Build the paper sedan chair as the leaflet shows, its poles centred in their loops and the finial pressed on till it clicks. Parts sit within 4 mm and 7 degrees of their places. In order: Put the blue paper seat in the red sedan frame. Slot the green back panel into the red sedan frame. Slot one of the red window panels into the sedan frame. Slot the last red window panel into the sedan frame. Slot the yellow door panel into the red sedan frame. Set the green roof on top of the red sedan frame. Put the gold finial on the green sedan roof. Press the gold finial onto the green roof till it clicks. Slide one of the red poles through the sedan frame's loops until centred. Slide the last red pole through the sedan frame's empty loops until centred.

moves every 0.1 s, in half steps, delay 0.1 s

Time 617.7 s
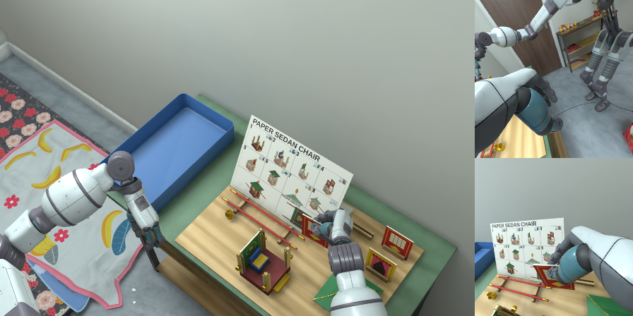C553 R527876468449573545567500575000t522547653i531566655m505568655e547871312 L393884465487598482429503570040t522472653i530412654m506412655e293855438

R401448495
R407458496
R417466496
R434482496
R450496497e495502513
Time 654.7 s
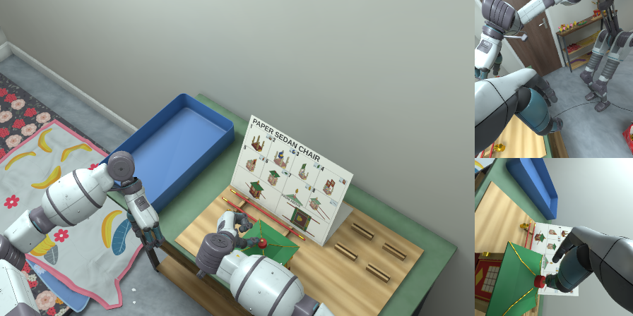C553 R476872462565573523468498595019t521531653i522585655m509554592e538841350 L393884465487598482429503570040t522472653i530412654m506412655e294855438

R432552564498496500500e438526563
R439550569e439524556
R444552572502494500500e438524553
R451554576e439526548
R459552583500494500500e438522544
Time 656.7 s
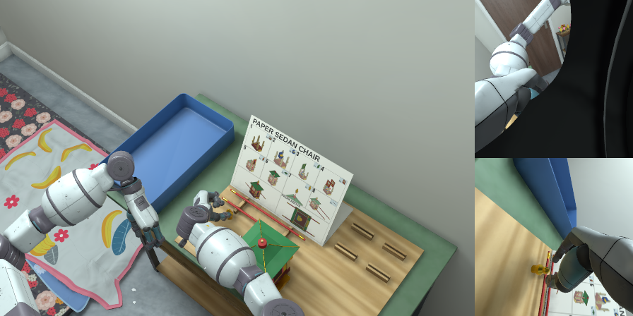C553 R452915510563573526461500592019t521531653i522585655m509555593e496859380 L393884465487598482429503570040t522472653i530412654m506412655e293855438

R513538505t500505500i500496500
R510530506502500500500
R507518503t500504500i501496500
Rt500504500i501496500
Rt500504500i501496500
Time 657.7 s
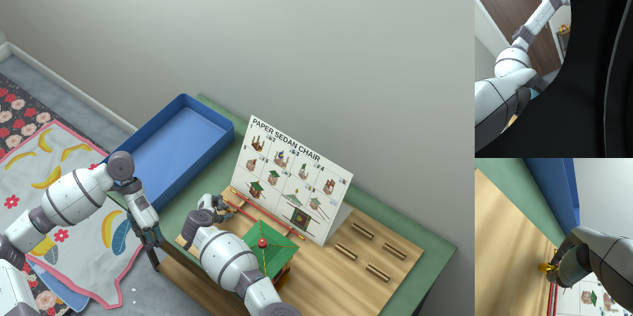C553 R454922511563573527461500592004t521540654i524576655m509555593e495863379 L393884465487598482429503570040t522472653i530412654m506412655e293855438

R500496500t501509497i501492497m500499496
R502472500t502511496i502489496e511480504
R503442495m500500496
R512416479t501511497m500500496
R520406461498502500500t501507499i501494499m500500496
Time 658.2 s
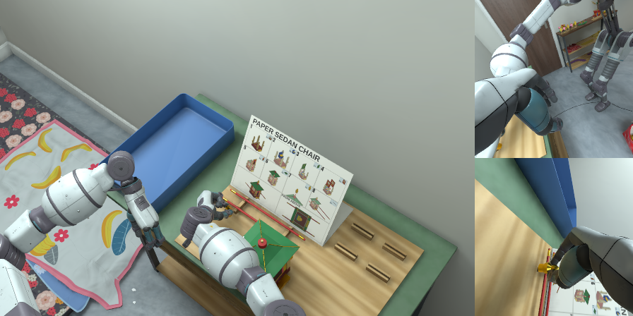C553 R455915510563573527461499592002t521542652i524574654m509554588e497859380 L393884465487598482429503570040t522472653i530412654m506412655e294855438

R531404446498504500500t501506499i501495499m500500496e566454475
R535410437t501507498i501493498m500500496e569454469
R540418430500504500500t501508498i501491498m500500496e571460462
R543422425500506500500t502509497i501490497m500500496e571464458
R544430421498506500500t502511497i501489497m500501497e568466454
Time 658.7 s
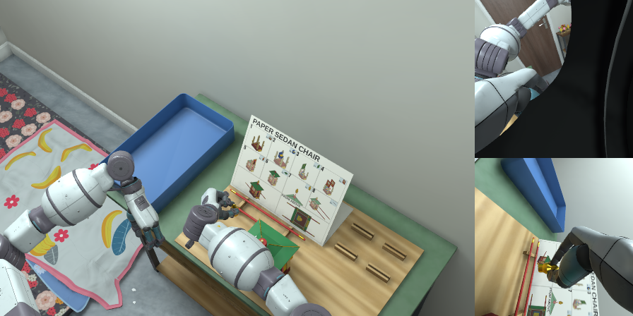C553 R463892495563573526463499593002t521542653i524575655m509554581e513849373 L393884465487598482429503570040t522472653i530412654m506412655e293855438

R544428419498506500500e565464453
R546428418m500501499
R545432416498506498500
R548430418
R543436417498504500500e554464445
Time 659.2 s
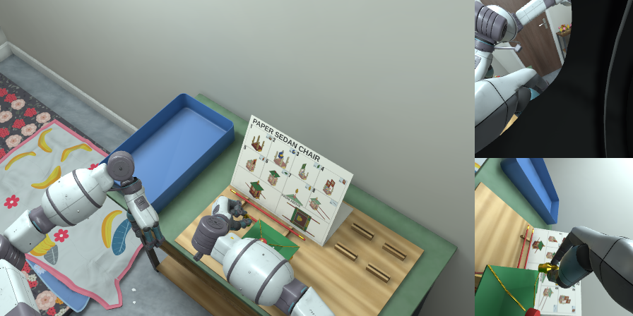C553 R473876477564573524466499594003t521542653i524575655m509556579e530841360 L393884465487598482429503570040t522472653i530412654m506412655e293855438

R544442421498504500500e551464444
R539452428
R531480444498504500500
R521502463
R511510483
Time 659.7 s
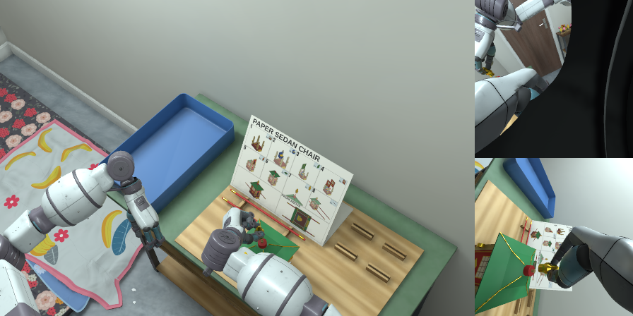C553 R483863457564573523468499595003t521542653i524575655m509556579e542835346 L393884465487598482429503570040t522472653i530412654m506412655e293855438

Rt501507499i501493498
R500500500t501504499i500496499
Rm500500501
Rm500500502
hold
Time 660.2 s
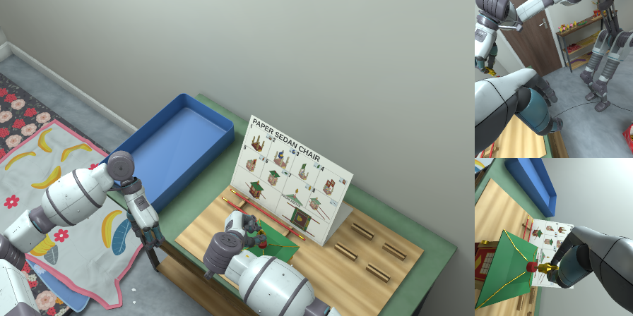C553 R484864455565573522469499595004t521541653i524575655m509556579e543836344 L393884465487598482429503570040t522472653i530412654m506412655e293855438

R500504500502500500500
R502508500506500501500
R502512498511500502500
R501512496511498502500
R502514498
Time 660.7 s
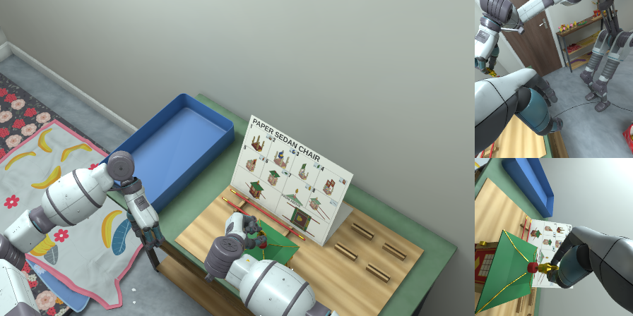C553 R484866455564572526469494595004t521541653i524575655m509556581e544838342 L393884465487598482429503570040t522472653i530412654m506412655e293855438

R500512500
R498510500
R498508500
R500506500
hold
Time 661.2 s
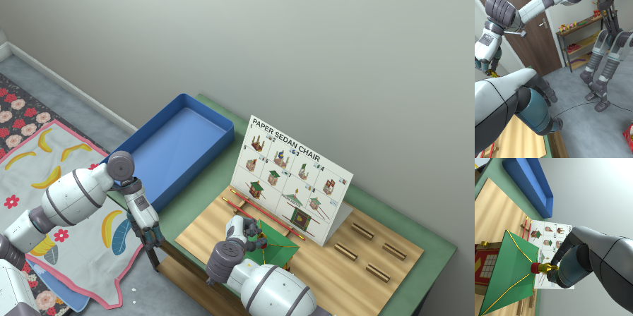C553 R484868455564572527468493594004t522541653i524575655m509556581e544840341 L393884465487598482429503570040t522472653i530412654m506412655e293855438

R500502500
hold
hold
R500502500t501503499i500497499
Rt500501500i500499500
Rt500499500i500501500
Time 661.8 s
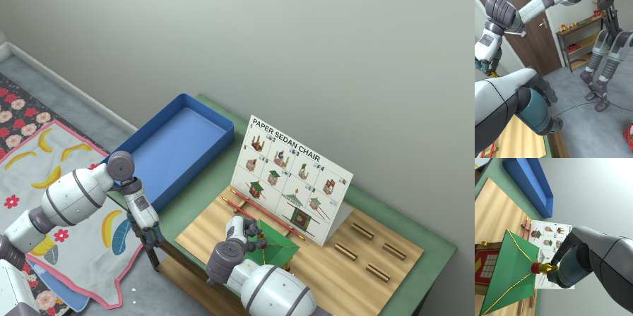C553 R484868455564572527468493594004t521541653i524575655m509556581e544841341 L393884465487598482429503570040t522472653i530412654m506412655e294855438

hold
Rt500499500i500501500
Rt501499500i500501500
Rt500497500i499503500
Ri499504500
Rt500498500i500502500
Rm500499506
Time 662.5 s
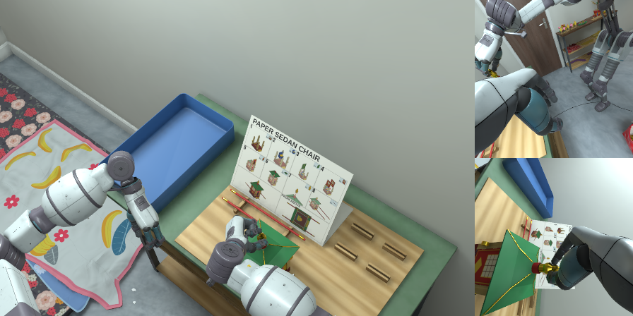C553 R484869455564572527468493594010t521537653i523580655m509556581e544841341 L393884465487598482429503570040t522472653i530412654m506412655e294855438

R500494500t500497500i500502500m500500505
R500482500t500496500i499503500m500501505e501482504
R502468498m499501504
R502464491
R506468482m500500503
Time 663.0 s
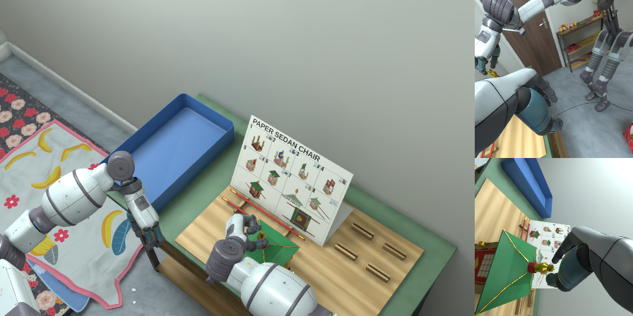C553 R484865455564572527468493594015t521534653i523583655m509556587e545838341 L393884465487598482429503570040t522472653i530412654m506412655e294856438

R510480471m500500502
R512492469m500500502
R508502480
R503510493m500499502
R500514500
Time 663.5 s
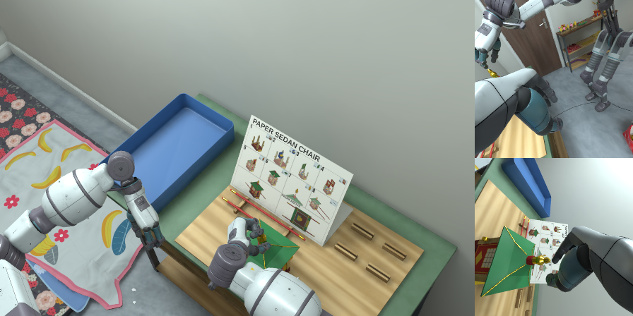C553 R486861449564572527468493594015t521533653i523583655m508555591e547836337 L393884465487598482429503570040t522472653i530412654m506412655e294856438

R500518502
R502518500m500500501
R502524498
R504530499
R504534501e500506498
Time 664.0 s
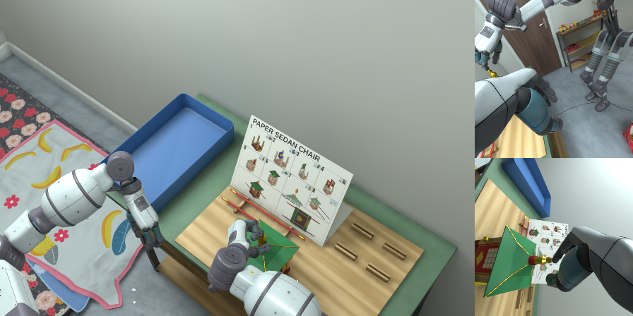C553 R486863449564571529468491594016t521533653i522585655m508555593e548838336 L393884465487598482429503570040t522472653i530412654m506412655e294855438

R504538501
R505538503
Ri501497499
R505536503490500500500i501496499
hold
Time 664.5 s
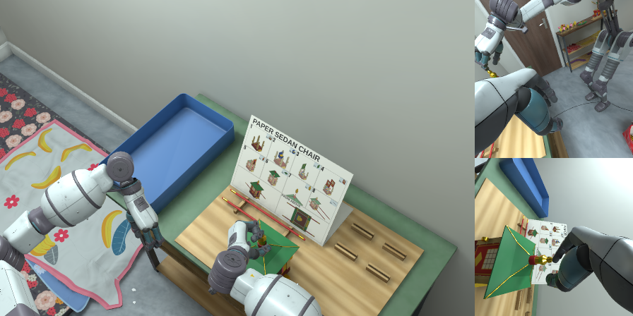C553 R486864449564571530468489594017t521533653i522586655m508555593e548839335 L393884464487598482429503570040t522472653i530412654m506412655e294856438

Ri501495500
R503526503i501494500 L509504512500496500500t500496500i500502500m500504500
R503502503 L524514527501490496500t500494500i500505500m500506500
R508472500t500495500i500498499 L542524542503480493500i500508500m500506500
R520440489t500494500i500499499 L552528552504472491500t500496500i500504500m500506500
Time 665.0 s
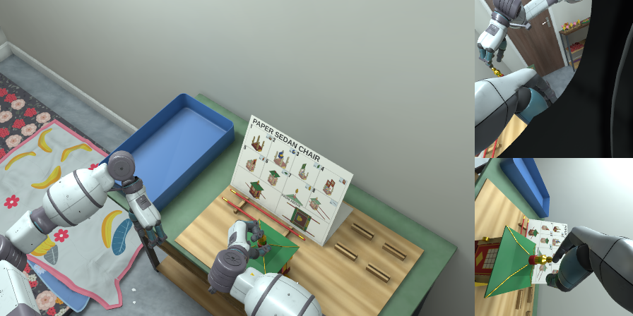C553 R486863449564571529468491594016t521533653i522585655m508555593e548839335 L396885467489598482426504567032t522468653i530416654m506417655e295857439

R537418471i500503500e522444469 L552526552506466489500t500496500i500504500
R552428448i499504500e532450440 L549526547507464486500i500503500
R567444434e539466416 L546526541507464486500t500499500i500501500
R575460430i500502500e538478404 L545526539508464488500t500496499i500503499m500502499
R579468431e535484398 L543526540508462488500t499498500i500501500m500500499
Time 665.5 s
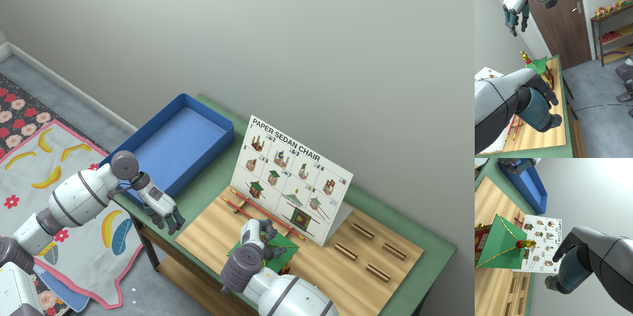C553 R498847438564572528468493594023t521528653i522587654m508555593e554828324 L409892480504599485410510542022t522464653i530421654m506421655e298862439

R579470431e532484393 L540524540507462486500t500497499i500501500m500501499
R573472431e526486394 L537524537507462486500t500494498i500503499m500502499
R568474436e519488402 L536522535507464486500t500501500i500499500m500499500
R558478446e514490415 L536522535508464488500t500500501i499500500m500499500
R546484459 L536524535508462488500t500497500i500502500m500501500
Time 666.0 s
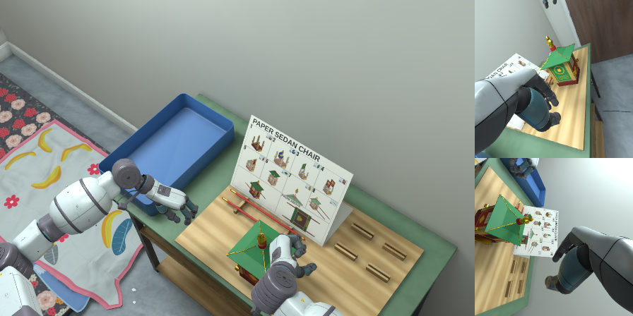C553 R517839421564572527468493594023t521527653i523588654m508555593e562825297 L420898490517598494402518513017t522460652i530423654m506422654e296865436

R533490472 L536524535507462486500t501491498i500506499
R515496486 L536522535509462486500t500503501i500498501m500499501
L536524533508464488500i500496501
L538522533508464488500
L538524535507462486500e507520492
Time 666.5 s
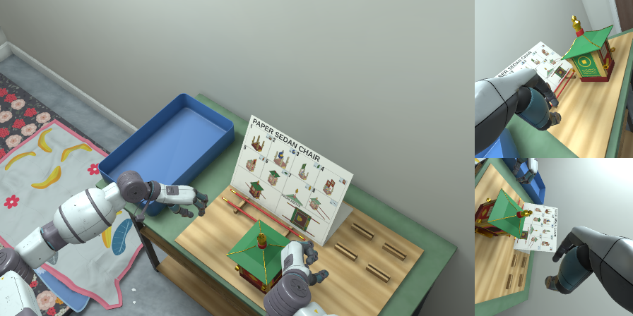C553 R522837416564572527468493594023t521527653i523588654m508555593e563824287 L430903499527596506405527483018t522461653i530422654m506422654e296870433

L540524534507462486500
L540524534507464486500
L543528536507464486500
L543530540510462488500
L545534539508462488500
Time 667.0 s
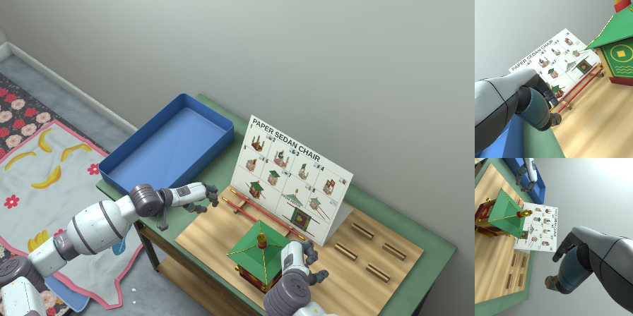C553 R522837416564572527468493594023t521527653i523588654m508555593e563824287 L440909509533592520419539456020t522462654i530422654m506422655e301879432

L548536543508462488500
L549542545508464490500
L546546541508468490500
L535542531507476492500
L523534520505484495500
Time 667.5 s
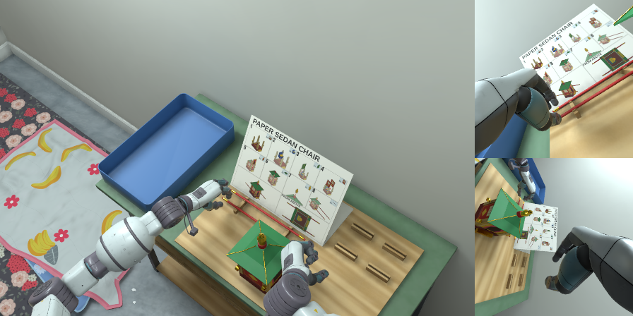C553 R522837416564572527468493594023t521527653i523588654m508555593e563824287 L452919520534588534439548437020t522462654i530422654m506422655e321902424

L510518510
L502508502502496502500
R500500500
hold
hold
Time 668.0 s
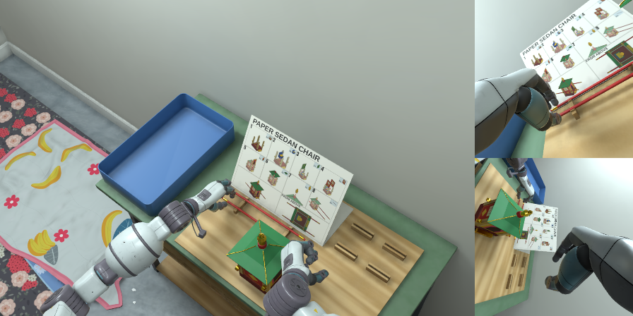C553 R522837416564572527468493594023t521527653i523588654m508555593e563824287 L454922522533587538443550435020t522462654i530422654m506422655e329909420

L504514499
L506524499500500498500t500497500i500501500m500502500
L506528501t500493500i500504500m500505500
L503520503i500504500m500505500
L502512502t500494500i500505500m500505500
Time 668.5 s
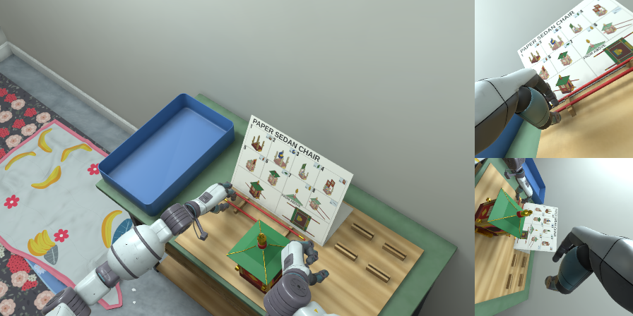C553 R522837416564572527468493594023t521527653i523588654m508555593e563824287 L455926522533586538443550435013t522457654i530424655m506425655e330910419

Lt500495500i500505500m500505500
L500500500t500495500i500505500m500505500
Lt500500499i500505500m500500499
Lt500495498i500502499m500502499
Lt501489496i500505497m500503498
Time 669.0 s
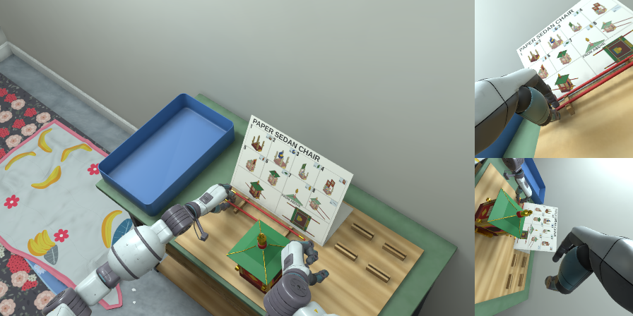C553 R522837416564572527468493594023t521527653i523588654m508555593e563824287 L455927522533586538443550435005t522455654i530429655m506429655e330911418

L500498500t501484495i500507497m500505498
L500476500t501484495i500508497
L497454505t501485495
L483440524i499509497
L463448545498500498500m500505498
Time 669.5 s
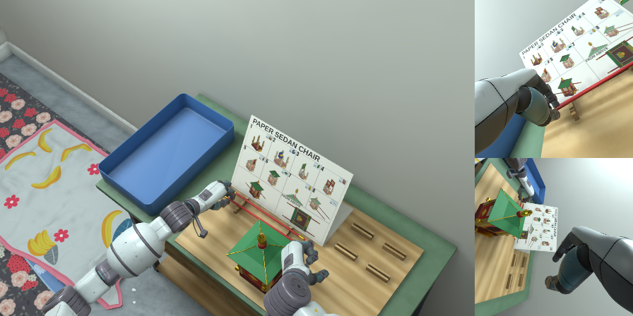C553 R522837416564572527468493594023t521527653i523588654m508555593e563824287 L455921523533586538443550435003t522452653i530429654m506429654e330909420

L444464563
L430486564498500498500
L416498545498500498500
L408496518497500497500
L414496492
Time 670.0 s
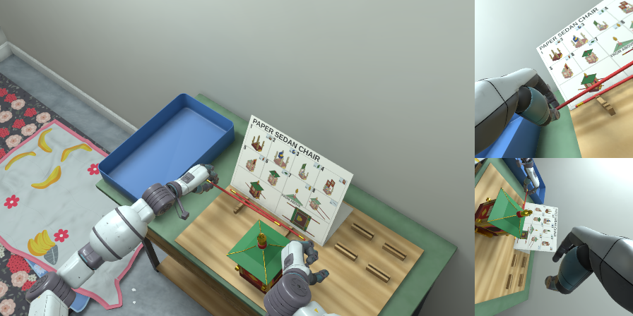C553 R523838416564572527468493594023t521527653i523588654m508555593e563824287 L438916536534587536444550434003t522452653i529429654m505429654e320898427

L427498477
L452500469
L475502469
L494500481498500498500
hold
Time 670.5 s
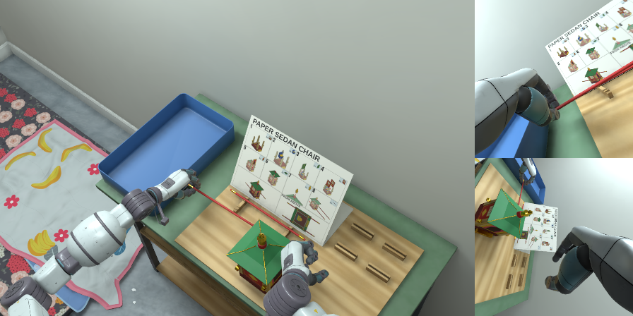C553 R522837416564572527468493594023t521527653i523588654m508555593e563824287 L425915530535586536444550434003t522452653i529429654m505429654e304894421

L500500500
hold
hold
L502500498503502503500
L503500495505504505500
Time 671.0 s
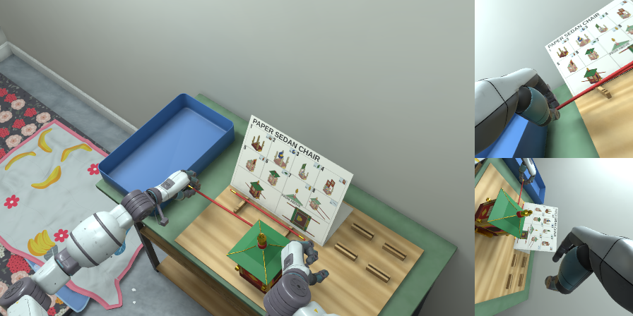C553 R522837416564572527468493594023t521527653i523588654m508555593e563824287 L425915529536587535445550433003t522452653i529429654m505429654e303894421

L505500493506504507500
L503500493503504505500
hold
hold
hold
